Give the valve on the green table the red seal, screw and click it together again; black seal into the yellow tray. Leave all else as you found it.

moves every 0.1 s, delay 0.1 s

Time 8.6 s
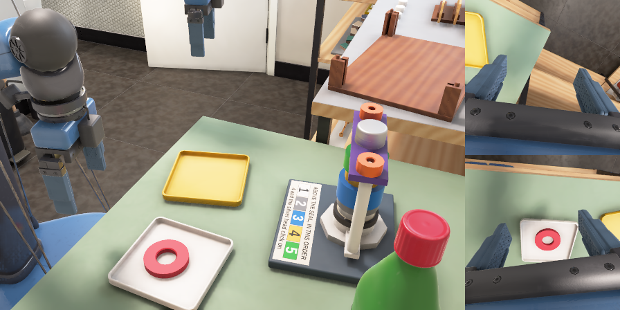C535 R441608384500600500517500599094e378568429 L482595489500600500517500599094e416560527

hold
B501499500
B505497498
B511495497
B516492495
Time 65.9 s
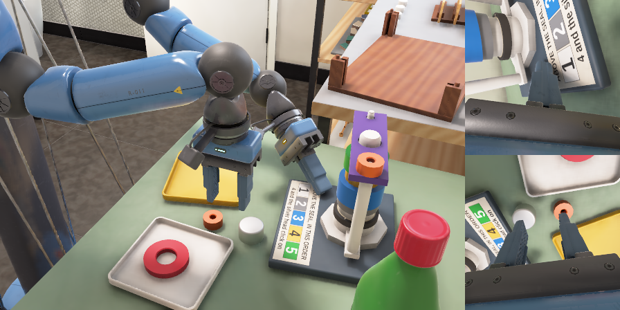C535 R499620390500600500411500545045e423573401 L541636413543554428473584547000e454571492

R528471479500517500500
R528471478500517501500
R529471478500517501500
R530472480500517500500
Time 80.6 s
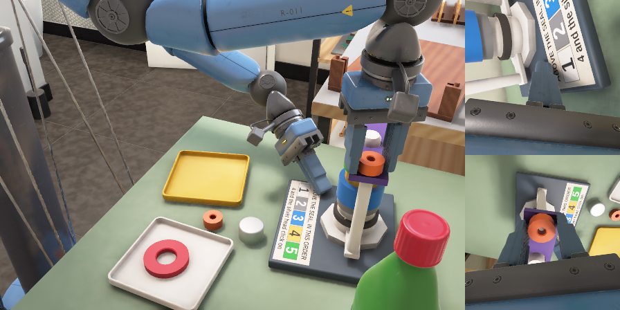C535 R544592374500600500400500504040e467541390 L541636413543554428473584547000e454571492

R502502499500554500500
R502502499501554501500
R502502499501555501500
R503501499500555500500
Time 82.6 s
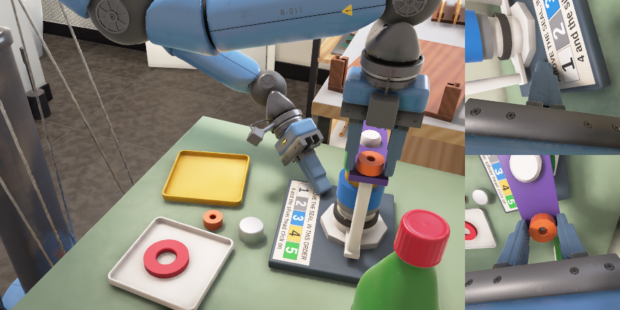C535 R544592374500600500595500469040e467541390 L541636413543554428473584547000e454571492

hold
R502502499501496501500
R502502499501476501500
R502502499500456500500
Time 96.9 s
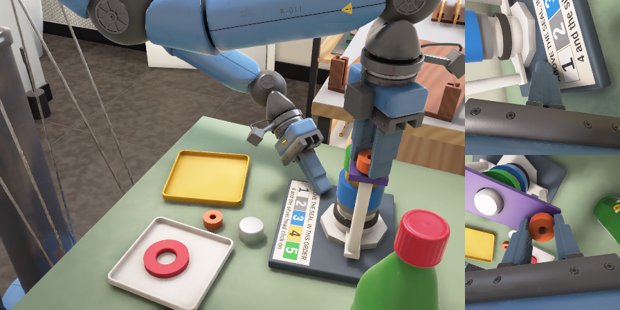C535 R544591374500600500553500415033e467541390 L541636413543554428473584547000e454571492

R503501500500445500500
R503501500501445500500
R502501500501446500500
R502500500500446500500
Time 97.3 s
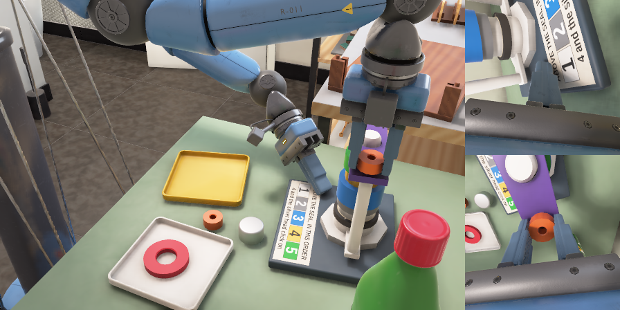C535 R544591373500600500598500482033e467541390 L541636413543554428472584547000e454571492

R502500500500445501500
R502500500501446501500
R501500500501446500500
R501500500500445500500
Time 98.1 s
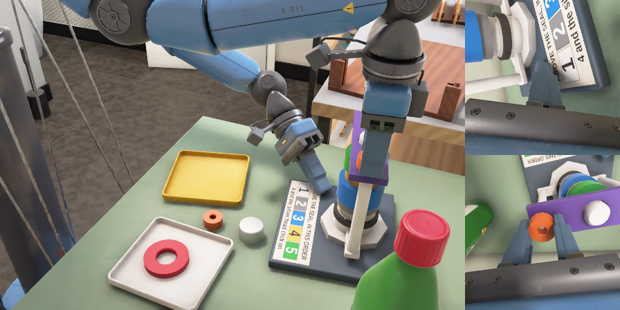C535 R545591374500600500507500600033e467541390 L541636413543554428472584547000e453571492

R501499499500445500500
R501501499501445501500
R501502499500446501500
R502502499500446500500
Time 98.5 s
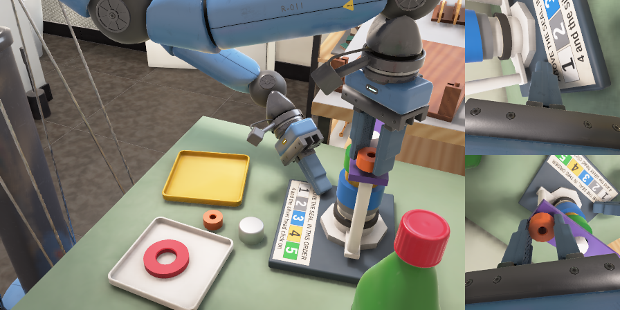C535 R544590374500600500438500579033e467541390 L541636413543554428473584547000e454571492

R502502499500446500500
R502502499500445500500
R502502499500446501500
R502501499500446501500
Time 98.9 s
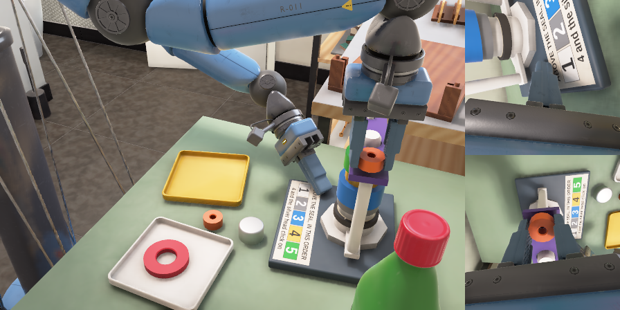C535 R544590374500600500400500507033e467541390 L541636413543554428473584547000e454571492

R502501499501446500500
R503501499501445500500
R503501499500445500500
R503501499500449500500
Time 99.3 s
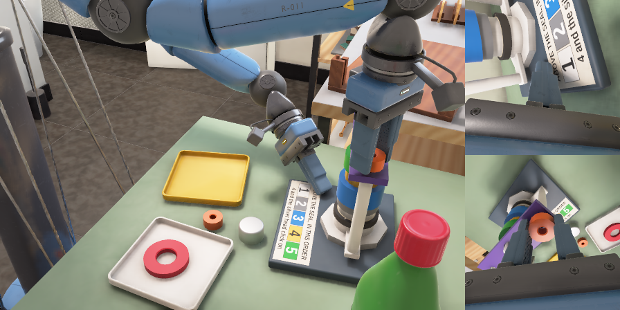C535 R544590374500600500428500430033e468541390 L541636413543554428473584547000e454571492

R502502499500469500500
hold
hold
hold
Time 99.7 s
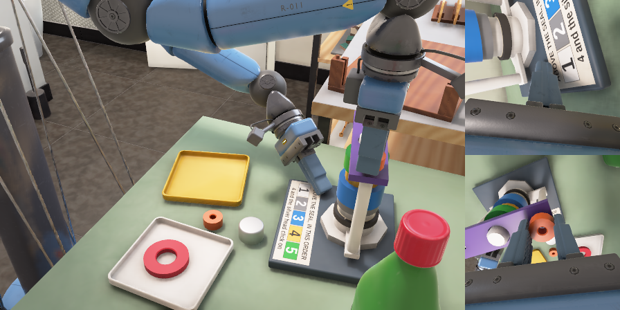C535 R544590374500600500459500409033e467541390 L541636413543554428473584547000e454571492

R502493499
R501486496
R492488483500503500500
R481494470500505501500
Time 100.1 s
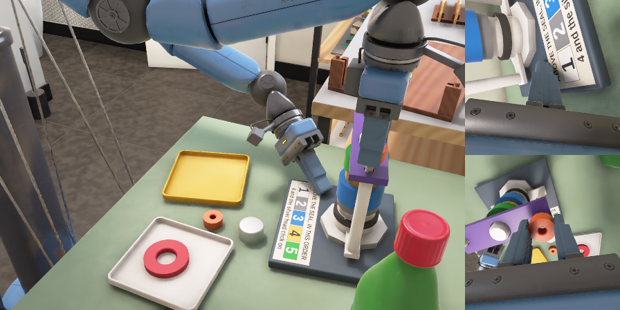C535 R542585371500600499457500410033e466542388 L541636413543554428472584547000e454571492

R468502471501507500500
R459509480500508499500
R455516492498508496500
R455520502498507494500
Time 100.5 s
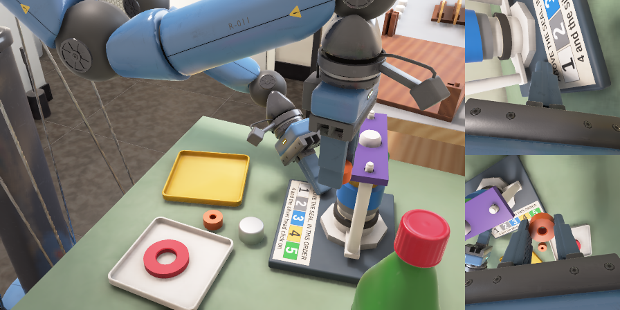C535 R525588362504600499447501415033e452556386 L541636413543554428472584547000e454571492

R456522510499507495500
R458523514499508497500
R459525516500508500500
R459525518501508501500
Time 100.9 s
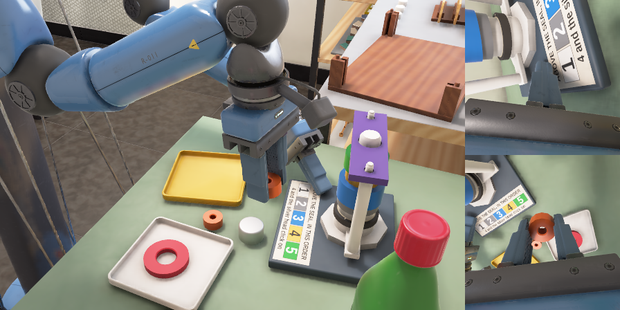C535 R504597368510599496438503422033e430570393 L541636413543554428473584547000e454571492

R459526520502508503500
R460526522503507504500
R461526523503507506500
R461526523502507507500
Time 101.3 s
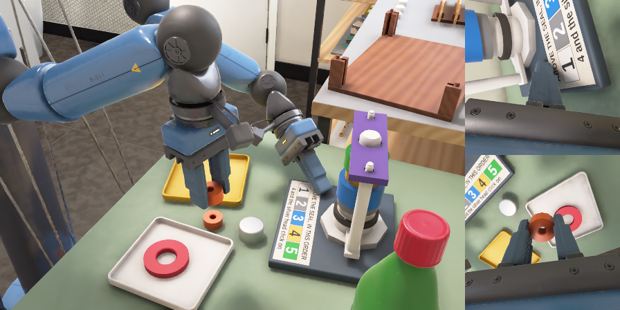C535 R487607376506600498430503428033e415574399 L541636413543554428473584547000e454571492

R462527524502508505500
R464528524501508502500
R465529524501507501500
R466529525501507501500
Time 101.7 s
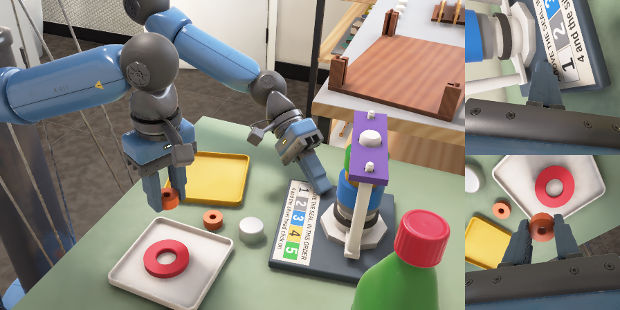C535 R468620388500600500421500438033e392576406 L541636413543554428473584547000e454571492

R467530524500508500500
R469532523500508500500
R476532519501507500500
R484530513501505500500
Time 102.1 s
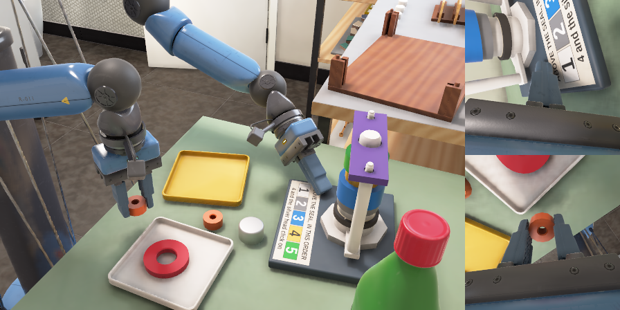C535 R453634399500600500415500448033e375574407 L541636413543554428473584547000e454571492

R492524507500503501500
R499516502500501501516
R502508499
hold
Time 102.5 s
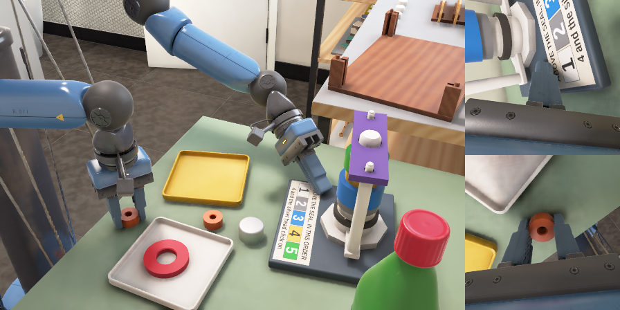C535 R451641401499600500413499450033e373573406 L541636413543554428472584547000e454571492

hold
hold
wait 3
R502501500500500500500
R502499500
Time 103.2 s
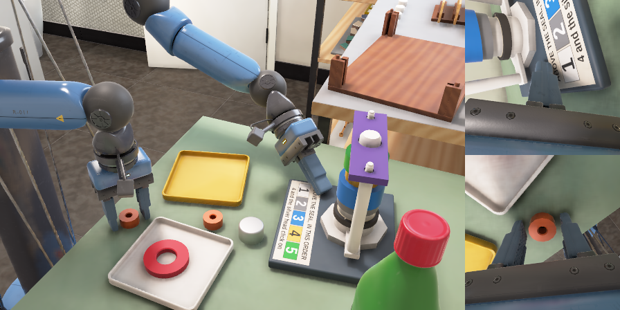C535 R451641400500600500413500450049e373573407 L541636413543554428473584547000e454571492

R502489499
R504478501500500500513
R513473513500504500500
R523472525500508501500
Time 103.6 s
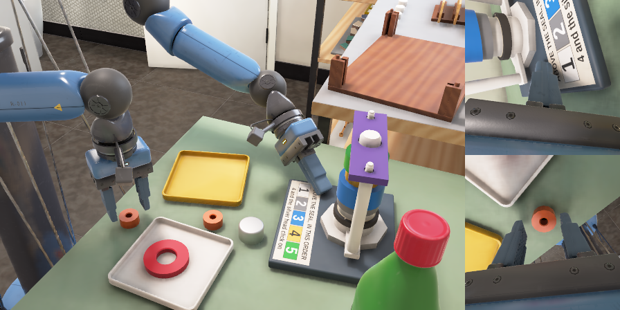C535 R453633403500600500412500453049e374574405 L541636413543554428473584547000e454571492

R533471524500509501500
R540471517501509500500
R544471511501509500500
R545472507501509500500
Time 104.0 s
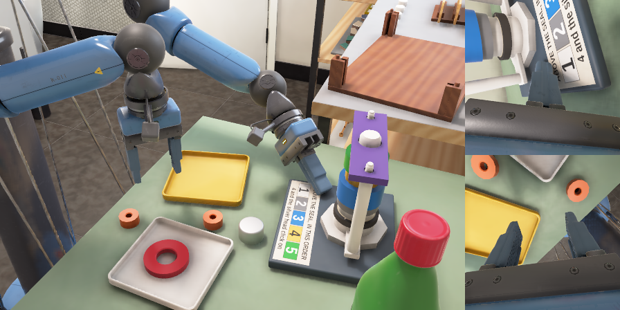C535 R469619412500600500406500465062e391576404 L541636413543554428473584547000e454571492

R547472504501510498500
R548473501501510496500
R549474499501509494500
R549475498501509493500
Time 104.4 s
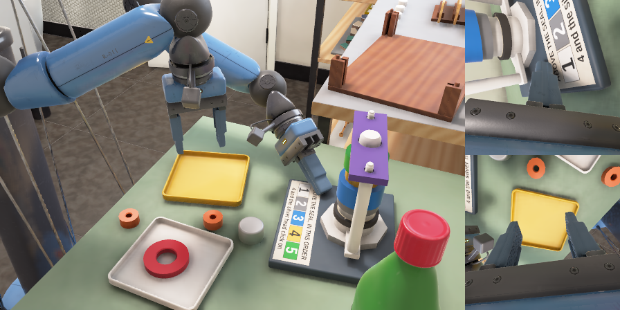C535 R486608413505600501403505478062e407576406 L541636413543554428472584547000e454571492

R549475497501509494500
R549476495501509495500
R549477493501509497500
R548478492501509499500
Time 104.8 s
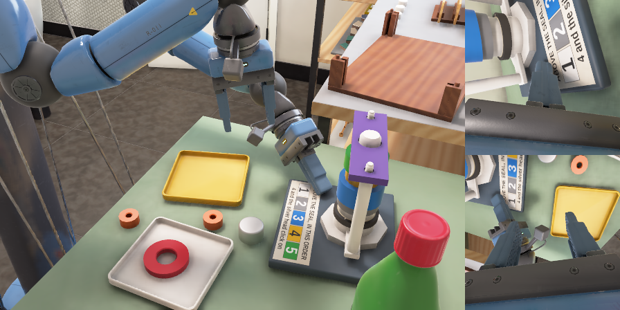C535 R510596412514599501401514494062e430570407 L541636413543554428473584547000e454571492

R548479490501509501500
R548480488501509503500
R547482485501510506500
R545486483500509508500
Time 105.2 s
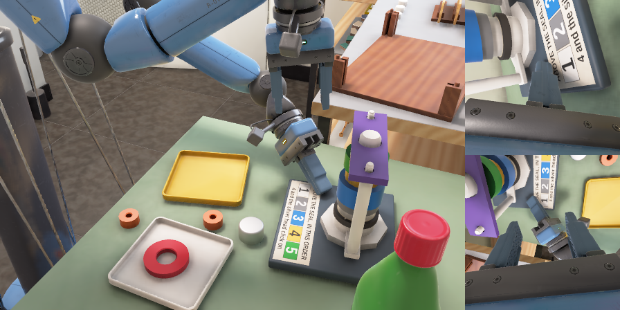C535 R528587408510599500401510507062e446562406 L541636413543554428473584547000e454571492

R544490478500509508500
R541496473500509505500
R531507470500508502500
R519515469500507500500
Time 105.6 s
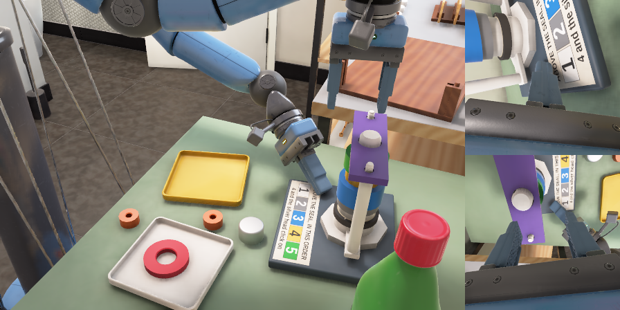C535 R546583398500600500402500521062e467543402 L541636413543554428472584547000e453571492

R510513480500504500500
R504506493
hold
hold
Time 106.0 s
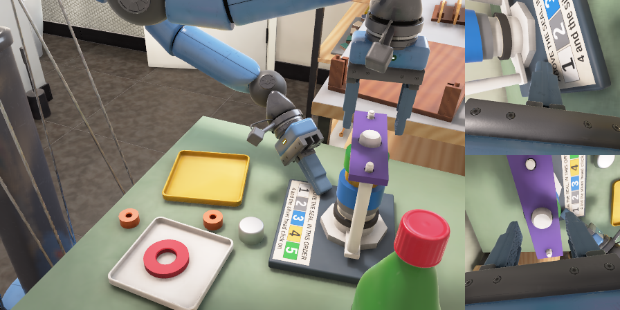C535 R549587391500600500403500525062e471538398 L541636413543554428472584547000e454571492

R503512500
R503522499
R503522499
R503517499
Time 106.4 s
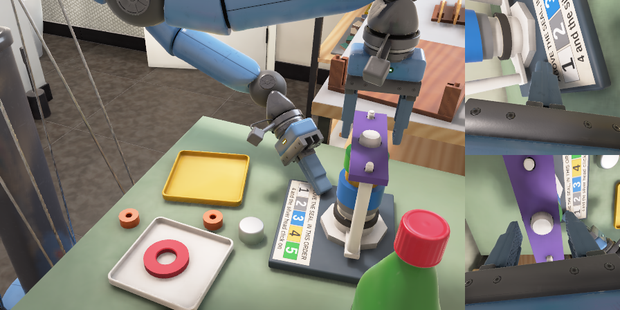C535 R549592391500600500403500525062e470538398 L541636413543554428472584547000e454571492

R502510499
hold
hold
R503502499500501500485
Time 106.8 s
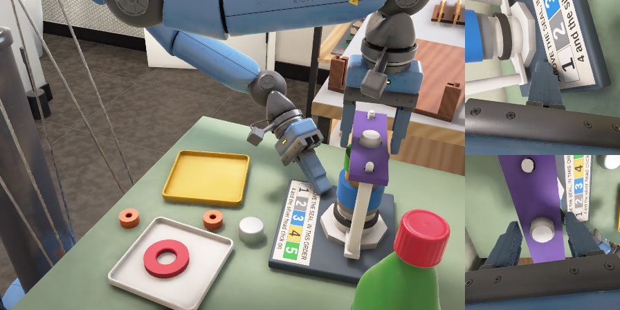C535 R549595391500600500403500525062e470539398 L541636413543554428473584547000e454571492

hold
hold
hold
hold
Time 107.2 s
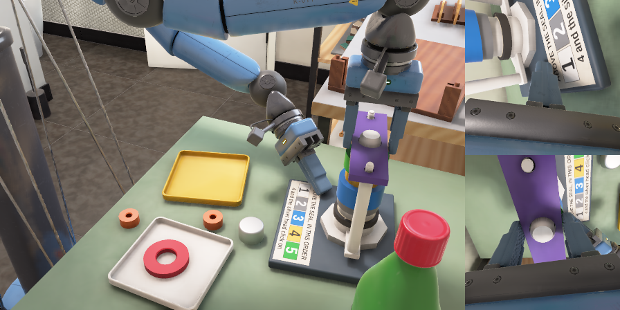C535 R549595391500600500403500526051e470539398 L541636413543554428472584547000e454571492

hold
hold
R502502499500500500495
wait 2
R502483499
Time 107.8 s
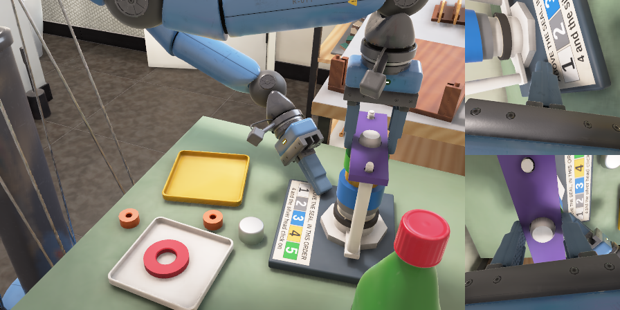C535 R549595391500600500403500526051e470539398 L541636413543554428473584547000e454571492

R504465497
R512469483501504500500
R518481466501509501500
R512488454500512501500
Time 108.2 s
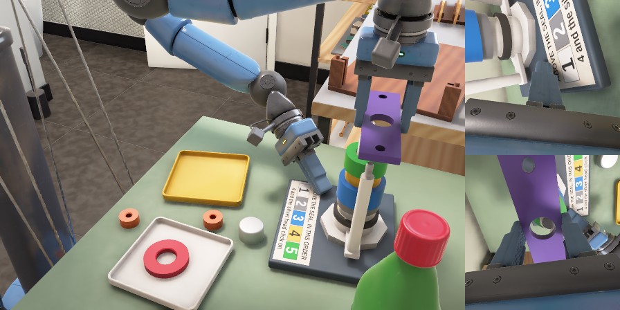C535 R553583384500600500405500533051e475531394 L541636413543554428473584547000e454571492

R498491449500512500500
R483496452500512500500
R471501456500512500500
R464507461500512500500
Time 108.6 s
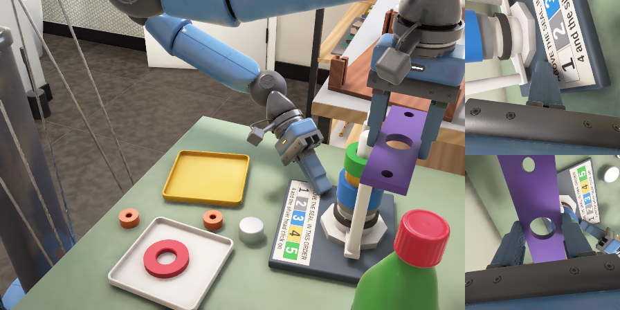C535 R546580363501600500413500550051e470535384 L541636413543554428473584547000e454571492

R461511465500512501500
R460515468500513501500
R459518470500513501500
R458522473500512501500
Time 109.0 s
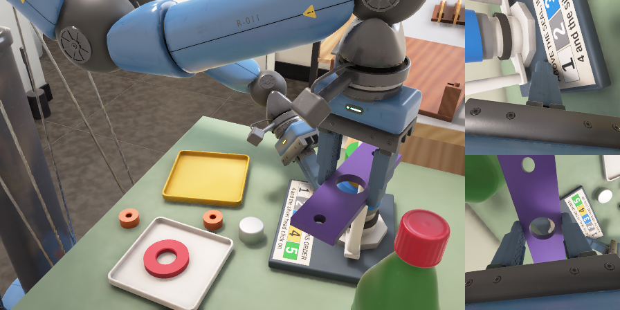C535 R527585348501600500425500566051e457549379 L541636413543554428472584547000e454571492

R459525476500512501500
R460529478500512501500
R462532479500512501500
R464537481500512501500
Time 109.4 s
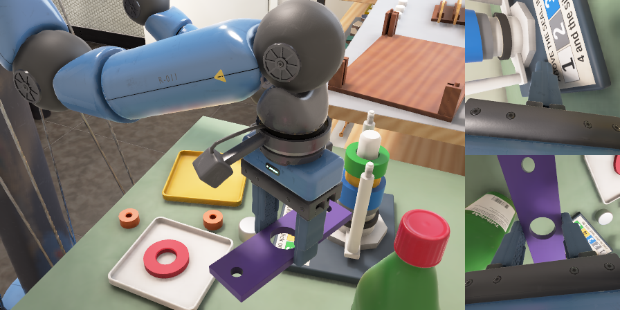C535 R508597338500600501438500579051e442560377 L541636413543554428472584547000e454571492

R468540483499512501500
R472544486499513500500
R476547489500513500500
R481551491500512500500
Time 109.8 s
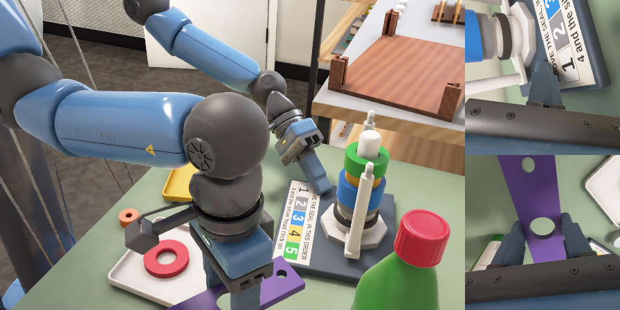C535 R495614333500600500453500588051e433565379 L541636413543554428472584547000e454571492

R487551493500512500500
R492547496500511500500
R497541498500509500500
R500530499
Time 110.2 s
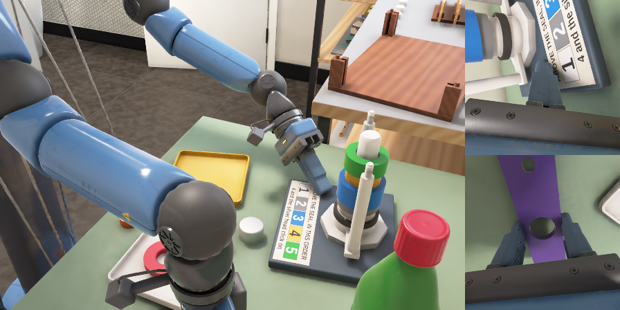C535 R489635330500600500469500595051e428567380 L541636413543554428472584547000e454571492

R502518499499501500514
R502508499
hold
hold
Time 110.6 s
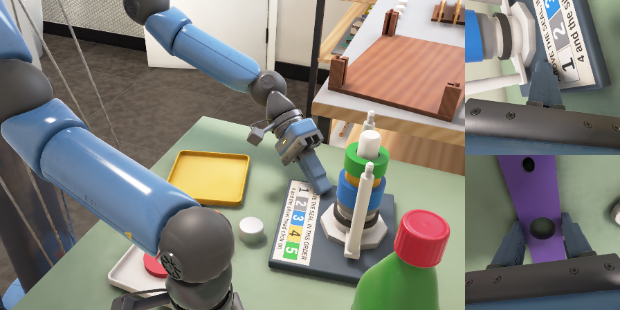C535 R489642330500600500471501596062e428567379 L541636413543554428473584547000e454571492

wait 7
R502501499
hold
hold
R502489499
